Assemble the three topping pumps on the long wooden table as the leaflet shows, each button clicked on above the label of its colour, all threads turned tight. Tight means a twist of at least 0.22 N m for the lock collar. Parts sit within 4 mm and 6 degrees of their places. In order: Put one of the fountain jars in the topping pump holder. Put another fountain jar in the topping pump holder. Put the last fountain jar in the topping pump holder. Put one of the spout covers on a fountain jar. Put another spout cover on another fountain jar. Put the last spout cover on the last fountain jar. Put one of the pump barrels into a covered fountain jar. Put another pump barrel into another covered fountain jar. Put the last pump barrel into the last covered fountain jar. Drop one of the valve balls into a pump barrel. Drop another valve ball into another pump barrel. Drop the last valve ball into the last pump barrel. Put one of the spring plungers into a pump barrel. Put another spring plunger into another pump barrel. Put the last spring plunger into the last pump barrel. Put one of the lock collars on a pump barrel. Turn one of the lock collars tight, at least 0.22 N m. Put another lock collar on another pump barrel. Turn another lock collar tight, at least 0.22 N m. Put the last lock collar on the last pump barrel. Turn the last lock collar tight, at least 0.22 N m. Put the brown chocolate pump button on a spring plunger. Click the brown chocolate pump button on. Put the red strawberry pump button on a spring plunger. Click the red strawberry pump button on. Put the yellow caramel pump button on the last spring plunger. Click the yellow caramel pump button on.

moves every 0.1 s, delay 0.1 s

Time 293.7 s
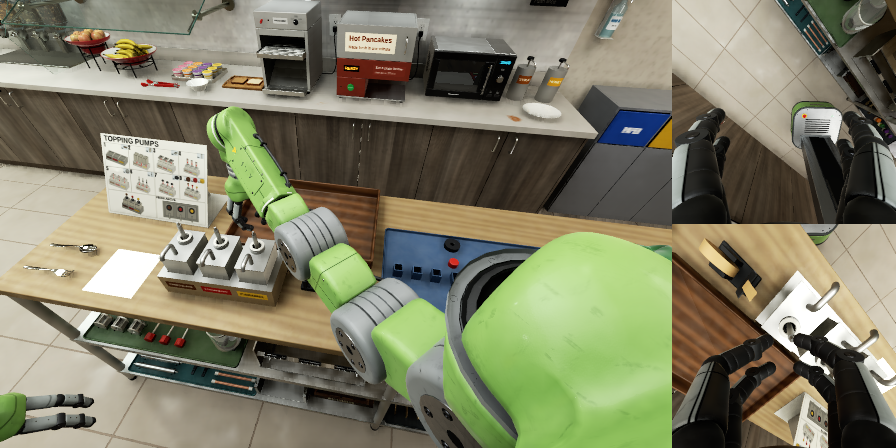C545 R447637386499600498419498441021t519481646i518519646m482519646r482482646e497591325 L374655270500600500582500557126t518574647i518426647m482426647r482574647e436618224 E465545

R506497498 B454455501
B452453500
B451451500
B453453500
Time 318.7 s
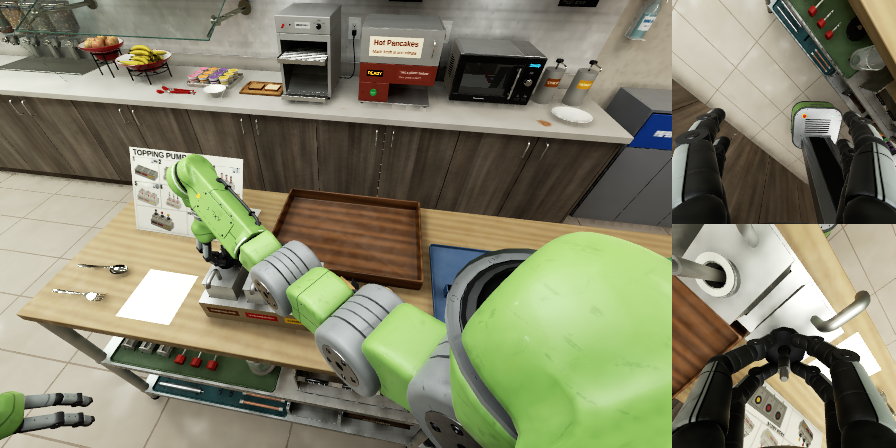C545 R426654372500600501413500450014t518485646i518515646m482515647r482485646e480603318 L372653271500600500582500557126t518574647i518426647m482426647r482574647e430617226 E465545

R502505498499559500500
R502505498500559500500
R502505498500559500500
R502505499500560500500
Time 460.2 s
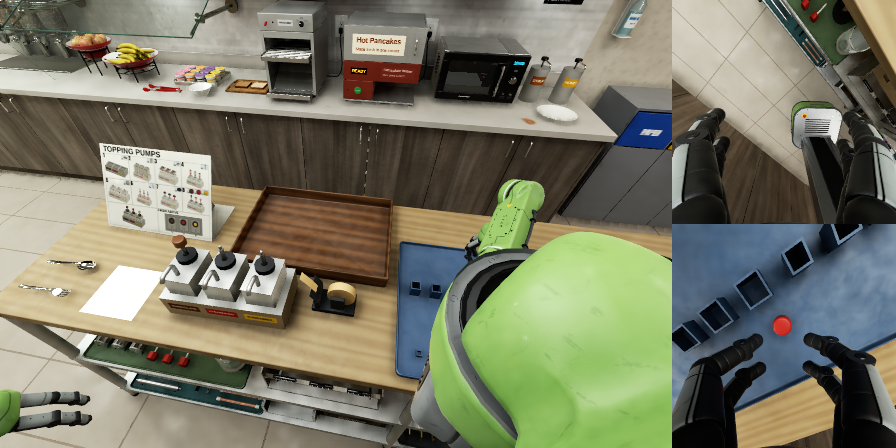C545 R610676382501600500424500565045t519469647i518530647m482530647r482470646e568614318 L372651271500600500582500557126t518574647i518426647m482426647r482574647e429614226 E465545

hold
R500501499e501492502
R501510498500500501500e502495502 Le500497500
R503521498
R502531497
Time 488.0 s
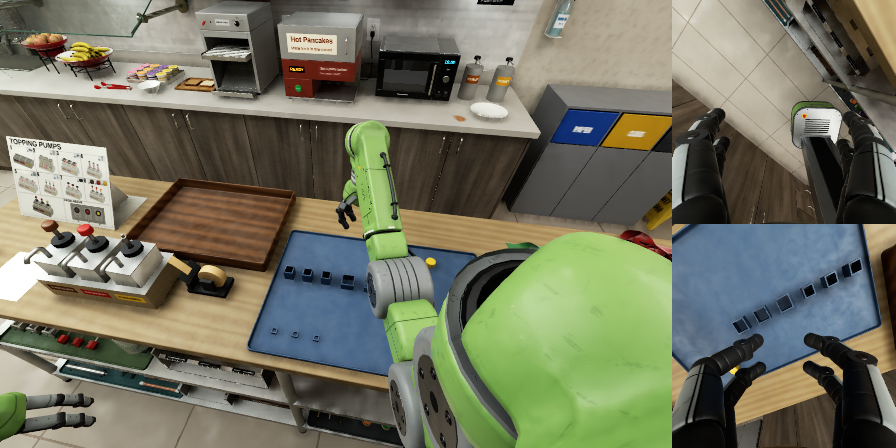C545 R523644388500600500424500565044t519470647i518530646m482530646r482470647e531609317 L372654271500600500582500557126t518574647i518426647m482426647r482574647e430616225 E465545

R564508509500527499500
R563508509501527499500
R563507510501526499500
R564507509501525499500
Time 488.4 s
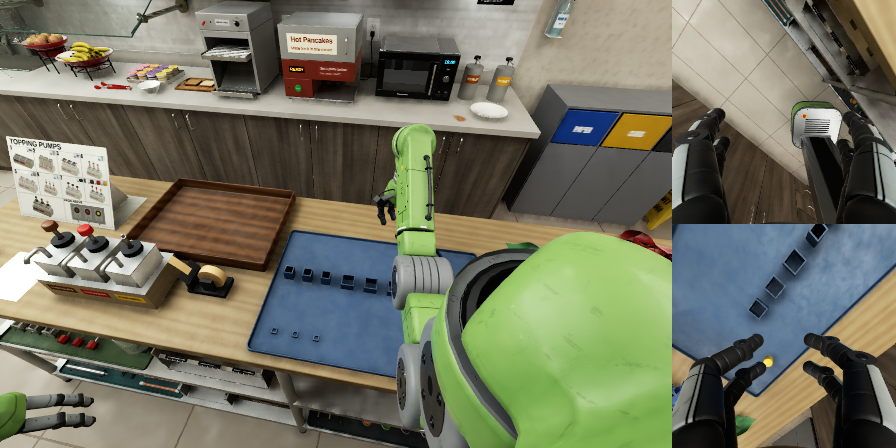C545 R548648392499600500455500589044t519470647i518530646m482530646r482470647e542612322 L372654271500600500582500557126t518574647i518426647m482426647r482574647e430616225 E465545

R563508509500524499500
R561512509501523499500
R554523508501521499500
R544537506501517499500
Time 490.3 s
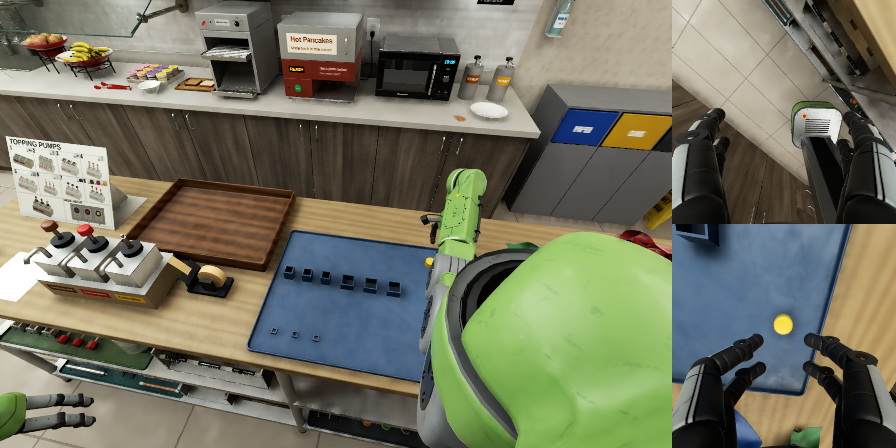C545 R584679398500600500501500600044t519470647i518530646m482531646r482470647e556620326 L372654271500600500582500557126t518574647i518426647m482426647r482574647e430616225 E465545

hold
hold
hold
R501511498
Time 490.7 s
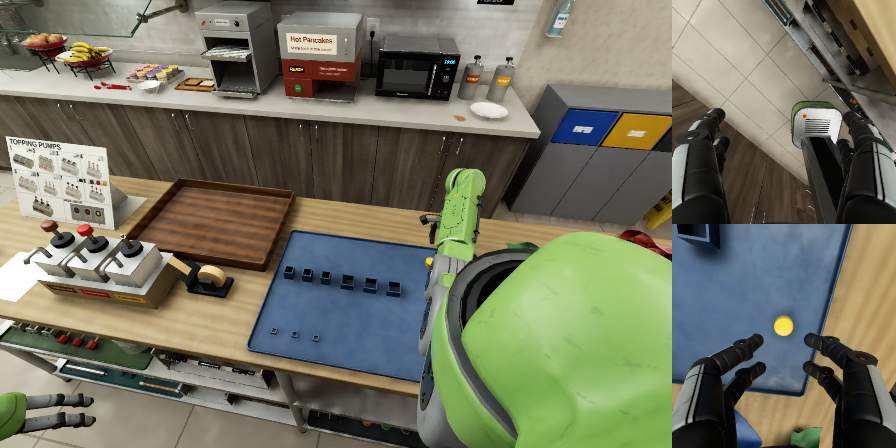C545 R583679398500600500501500600044t519470647i518530646m482531646r482470647e556620326 L372654271500600500582500557126t518574647i518426647m482426647r482574647e430616225 E465545

R502524498
R501532498
R500531499
R499525499
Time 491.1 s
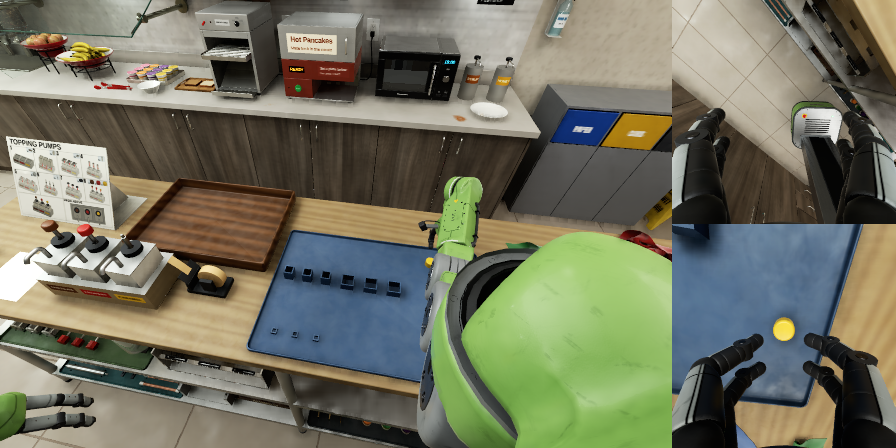C545 R583689398500600499501501600045t519470647i518530646m482531646r482470647e556620326 L372654271500600500582500557126t518574647i518426647m482426647r482574647e430616225 E465545

R499517498
R500509498
R500506498
hold
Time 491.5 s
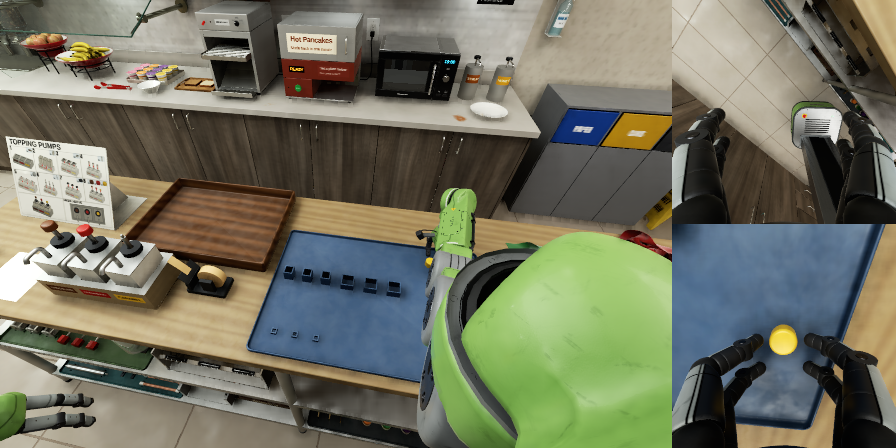C545 R583696398500600500501500600044t519470647i518530646m482531646r482470647e557619327 L372654271500600500582500557126t518574647i518426647m482426647r482574647e430616225 E465545

hold
hold
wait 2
Rt500506500i500495500m500495500r500506500
Rt500512500i500489500m500489500r500511500
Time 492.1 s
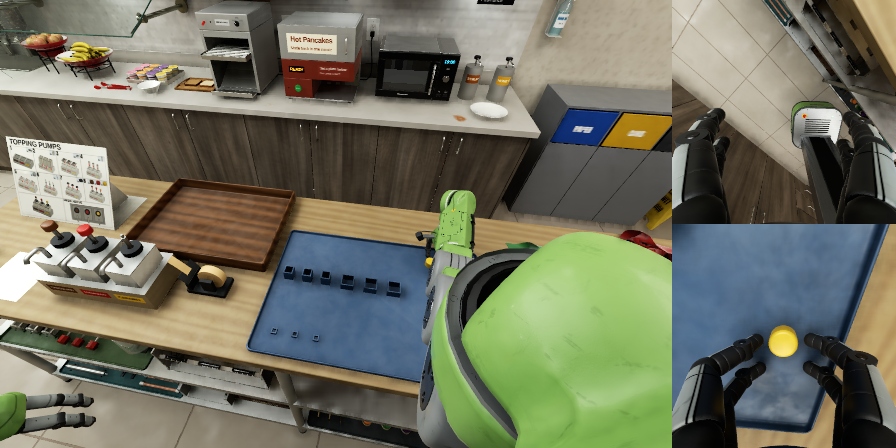C545 R583697398500600500501500600043t519471647i518530646m482530646r482471647e557619327 L372654271500600500582500557126t518574647i518426647m482426647r482574647e430616225 E465545

Ri500489500m500488500r500511500
Rt500504499i500495499m500495499r500506499
Rt500510496i500485495m500486495r500515495
Rt500518491i500473488m500477489r500524488
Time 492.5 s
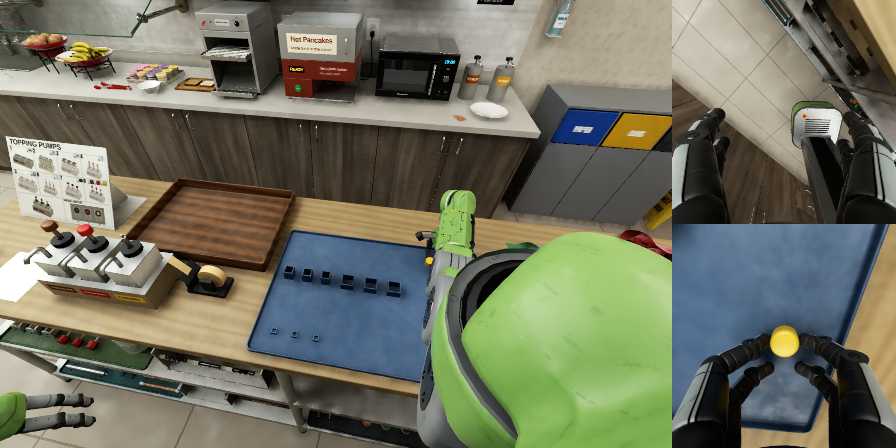C545 R583697398500600500501500600028t519479646i518523646m482518645r482483645e557619327 L372654271500600500582500557126t518574647i518426647m482426647r482574647e430616225 E465545

Rt500522490i500469486m500473487r500527487
Rm500483491r500517491
R500492498t500522491i500469486m500486494r500514494
R500482498t499521492i500470488m500487495r500512495
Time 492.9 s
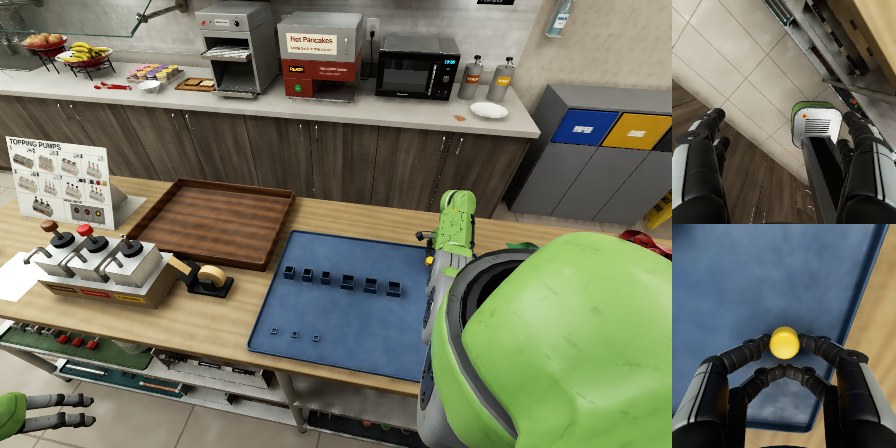C545 R583696398500600500501500600024t519481645i518521645m482506640r482495640e557619327 L372654271500600500582500557126t518574647i518426647m482426647r482574647e430616225 E465545

R500468498t499520492i500471488m500488495
R499455498t500519493i500472489m500489495r500510495
R499445498t500517493i500475490m500492496r500508496
R500439499t500515495i500477492m500494498r500506498
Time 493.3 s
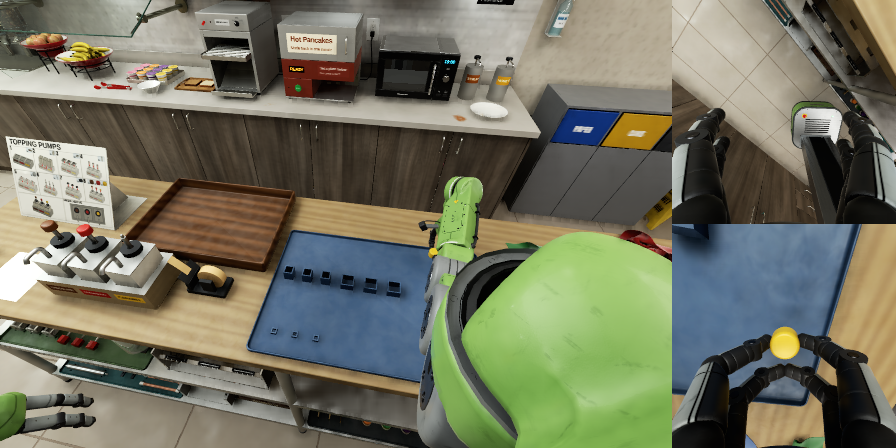C545 R583680398500600501501499600024t518481646i518521646m482506641r482495641e556621325 L372654271500600500582500557126t518574647i518426647m482426647r482574647e430616225 E465545

R500437499t500513495i500480493m500496499r500504499
R500436499t500512496i500481494m500498499r500502499
R499438499t500512496i500483494m500499499r500501499
R500439499t500511497i500485496m500500499r500500499
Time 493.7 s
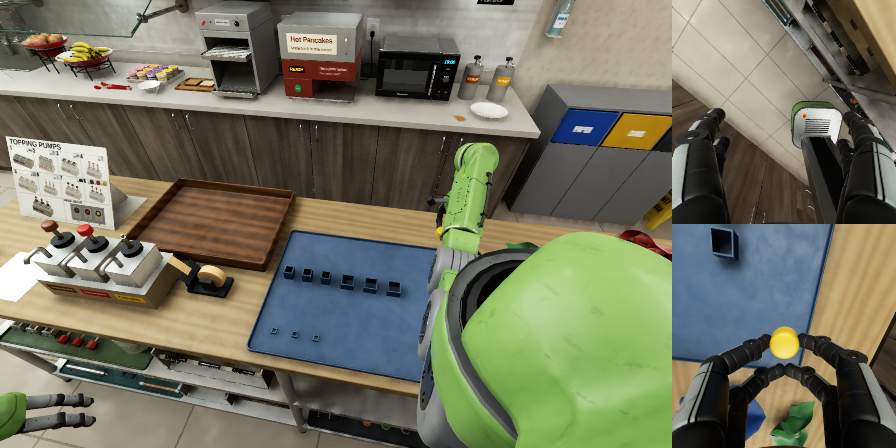C545 R583658398500600501501499600025t518480646i518521646m482507642r482494642e557616327 L372654271500600500582500557126t518574647i518426647m482426647r482574647e430616225 E465545

R500446499t500510496m500501500r500499500
R500457498t500510497i500486496r500499501
R499469498t500509497m500501501r500499501
R499480498r500499501
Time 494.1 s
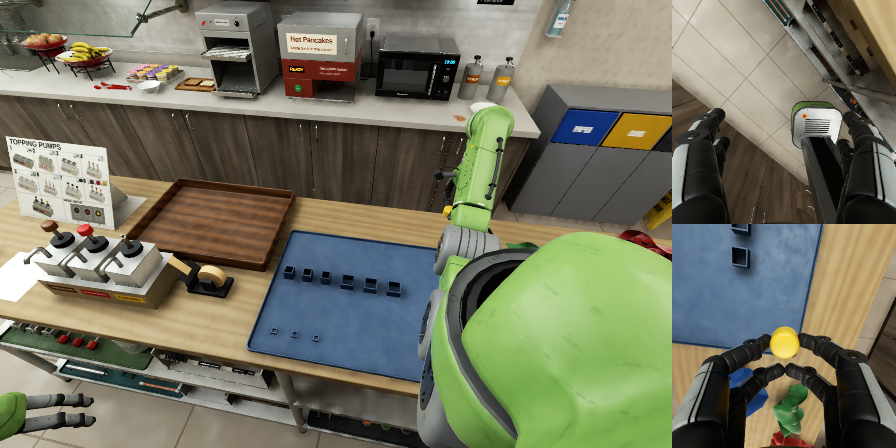C545 R583637398500600501501499600025t518480647i518522646m482508642r482492642e558602330 L372654271500600500582500557126t518574647i518426647m482426647r482574647e430616225 E465545

R500488498i499487496m500501501
Ri499487496m500501500r500499500
Rt500508497i499488496m500502500r500498500
Ri499488496
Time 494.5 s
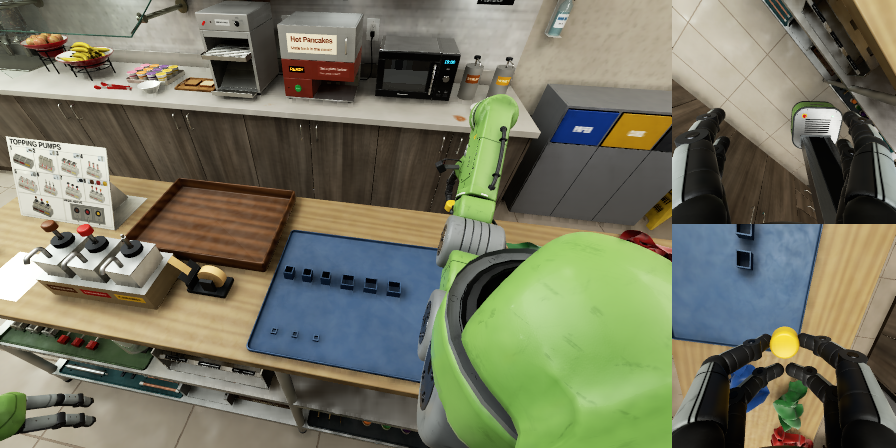C545 R583634398500600500501500600026t518480647i518522646m482510643r482491643e558599330 L372654271500600500582500557126t518574647i518426647m482426647r482574647e430616225 E465545

Ri499488496
Rt500510496i499486495m500498499r500502499
Rt500512495i499483494m500495498r500505498
Rt500513495i499482494m500494498r500506498
Ri499481493m500495498r500505498
Ri499481493 B502502500
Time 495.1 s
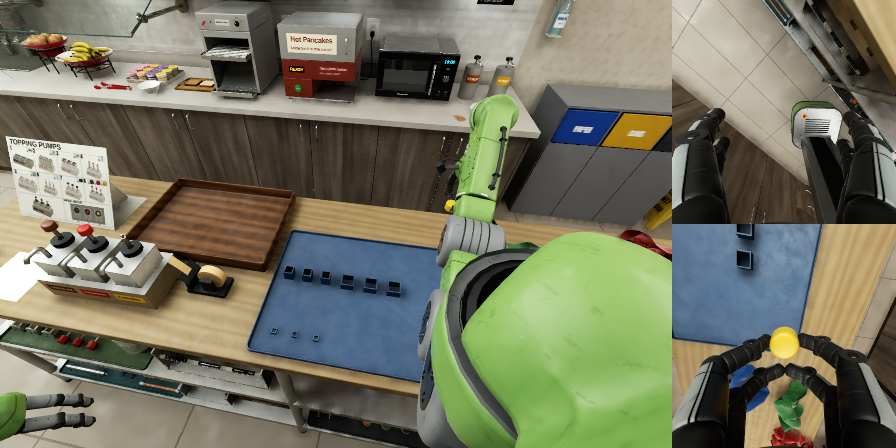C545 R583634398500600500501500600025t518481646i518521646m482507641r482494641e558599331 L372654271500600500582500557126t518574647i518426647m482426647r482574647e430616225 E465545

Ri499482494m500497499r500503499 B506508500
Rt500512496i499483494m500498500r500502500 B514518500
B521528499
Ri499483495m500499500r500501500 B528537499
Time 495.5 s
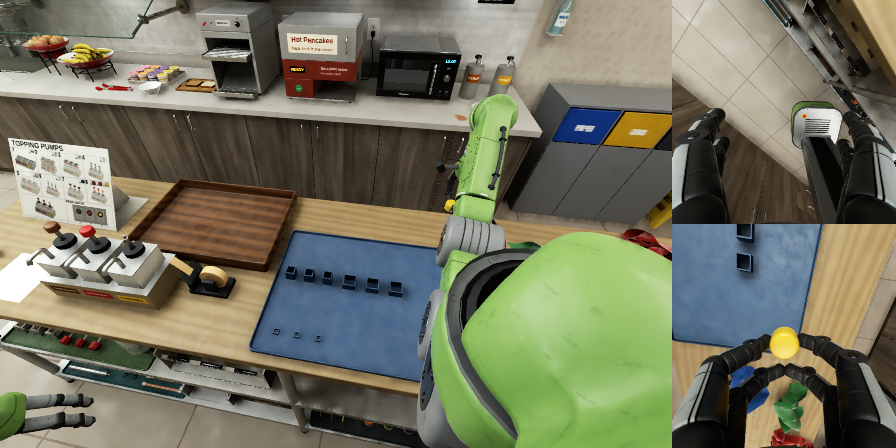C545 R582635398499600500501500600025t518480646i518521646m482507642r482494642e552599331 L370653271499600500582501557126t518574647i518426647m482426647r482574647e424616226 E465545

Rt500511497i499484495 B534544500
Rt500510497i499486495m500501500r500499500 B538549500
Rt500509497i499486496 B541553499
Rt500508497i498488496m500503501r500497501 B543555499
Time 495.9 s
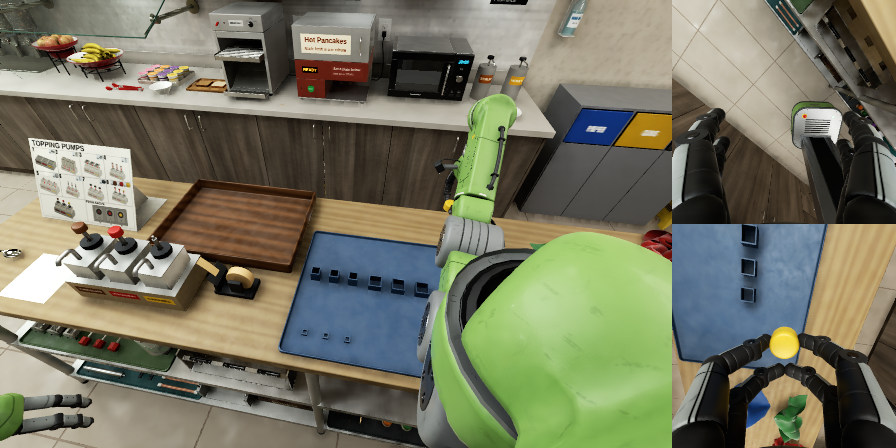C545 R583634398500600500501500600025t518480647i518521646m482508642r482493642e555599331 L371655271500600500582500557126t518574647i518426647m482426647r482574647e426616226 E465545

Ri498489497m500503501r500497501 B543555499
Ri498489497 B540552500
Ri498488496m500501500r500499500 B537549500
Rt500510497i498486496m500498500r500502500 B534543500
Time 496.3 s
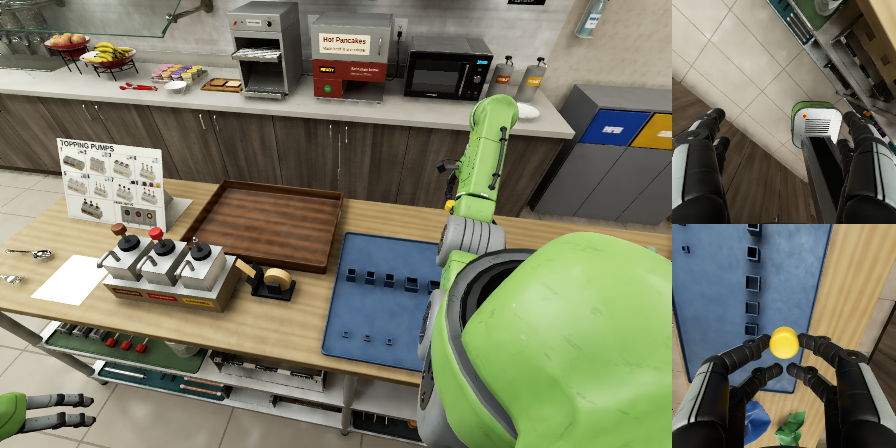C545 R584634398500600500501500600026t518480647i518522646m482511643r482490643e556599330 L372655271500600500582500557126t518574647i518426647m482426647r482574647e427616225 E465545

Ri498485495m500497499r500503499 B529537499
Rt500511496i498485495m500497499r500503499 B522529499
Rt500510496i498486495m500499499r500501499 B514519500
Rt500509497i498487496m500501500r500498500 B507508500
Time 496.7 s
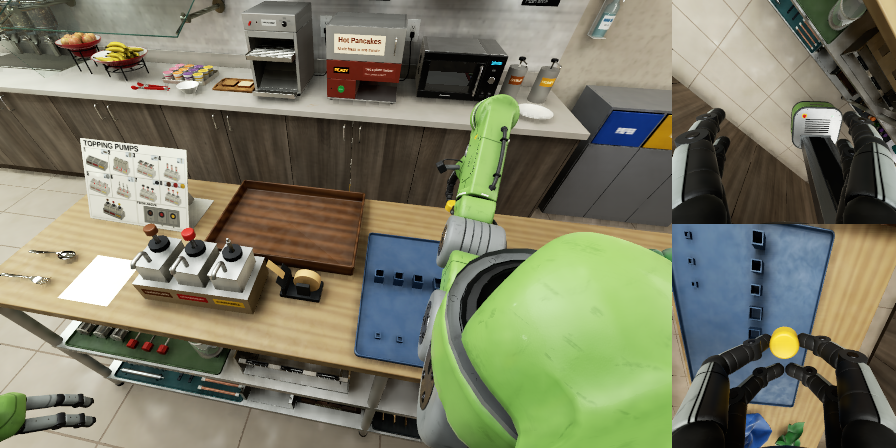C545 R584634398500600500501500600025t518480647i518521646m482508642r482493642e560599330 L373655270500600500582500557126t518574647i518426647m482426647r482574647e431616225 E465545

Rt500508497i498488496m500502501r500498501
Ri498487496
Rt500509497i498486496m500499500r500501500
Ri498486495
